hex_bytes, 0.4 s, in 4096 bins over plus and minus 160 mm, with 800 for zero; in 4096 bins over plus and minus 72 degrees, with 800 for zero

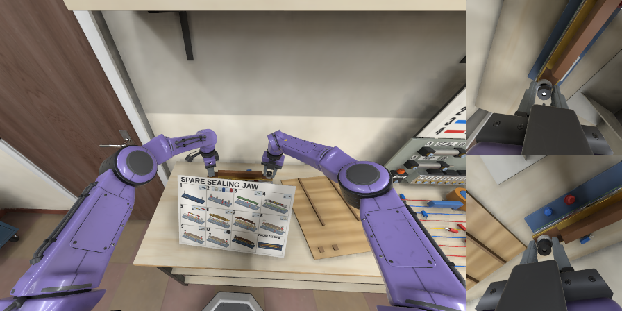R 184 609 507, 0 100 0, -93 0 36, 33. L -116 608 521, 0 100 0, 31 0 -95, 33. Base. Camera 707, 0 69 72, 100 0 0

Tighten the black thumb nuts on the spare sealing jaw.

7FD8027EE7FE8022D3A778067FF7E97FC8002CDA75800800800
